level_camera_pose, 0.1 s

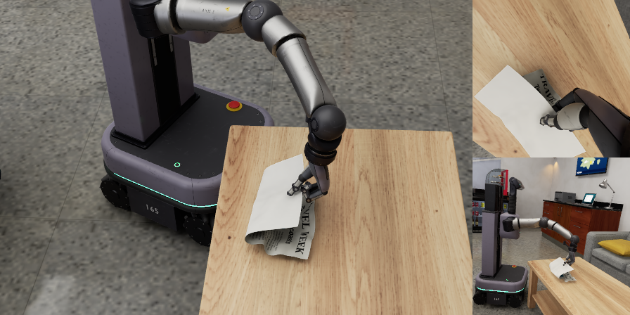R 69 1187 1202, -75 66 0, 65 74 -16, 0, tips 12 35 106, 13 46 106, 5 36 58, -8 35 51. Camera 1699, -3 67 74, 100 5 0
R517797551425566500565574484000t500500500i500500500m500500500r500500500

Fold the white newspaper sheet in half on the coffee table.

R521799551432573500572568484000t500509497i501491497
